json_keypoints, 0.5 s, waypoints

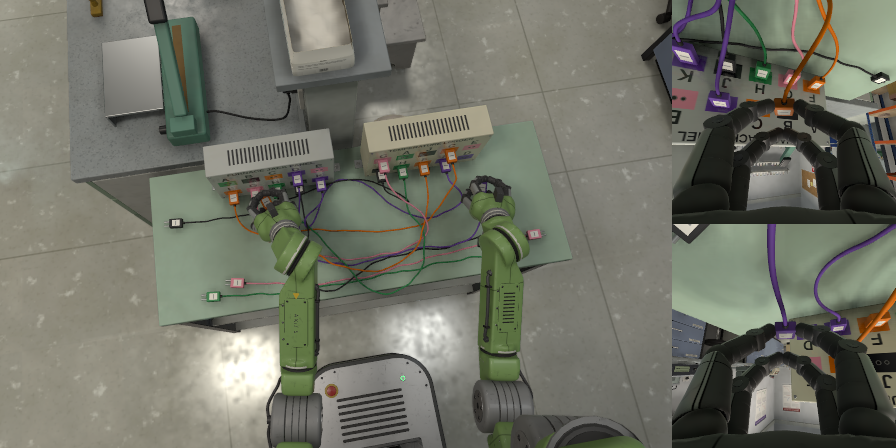R 590 -323 933, 69 -24 -68, 32 95 0, 18, tips 18 -15 146, 18 19 146, -18 4 146, -18 -7 146. L 622 190 986, 69 24 -69, -33 95 0, 18, tips 19 17 146, 18 -17 146, -18 -6 146, -18 5 146. Base. Camera 280 91 2014, 25 -4 -97, -17 -99 0
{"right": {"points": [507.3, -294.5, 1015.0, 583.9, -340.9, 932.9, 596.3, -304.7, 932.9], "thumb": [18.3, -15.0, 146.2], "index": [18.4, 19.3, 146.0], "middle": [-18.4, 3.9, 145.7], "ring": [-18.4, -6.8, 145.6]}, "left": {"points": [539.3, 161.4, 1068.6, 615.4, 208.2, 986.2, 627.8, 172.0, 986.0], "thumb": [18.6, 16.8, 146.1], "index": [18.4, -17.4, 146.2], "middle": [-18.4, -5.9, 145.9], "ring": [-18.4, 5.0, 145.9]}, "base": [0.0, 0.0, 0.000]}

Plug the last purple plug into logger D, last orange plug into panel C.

{"right": {"points": [546.3, -307.6, 995.8, 633.8, -321.6, 914.0, 634.5, -298.4, 914.1], "thumb": [18.3, 2.0, 139.1], "index": [18.4, -4.9, 135.7], "middle": [-18.4, -19.1, 132.7], "ring": [-18.4, 16.3, 133.6]}, "left": {"points": [551.2, 165.6, 1057.9, 638.7, 179.0, 976.0, 639.1, 155.3, 975.9], "thumb": [18.5, 5.1, 141.3], "index": [18.4, -1.6, 140.4], "middle": [-18.4, 8.9, 138.9], "ring": [-18.4, -9.9, 138.1]}, "base": [0.2, 0.0, 0.000]}
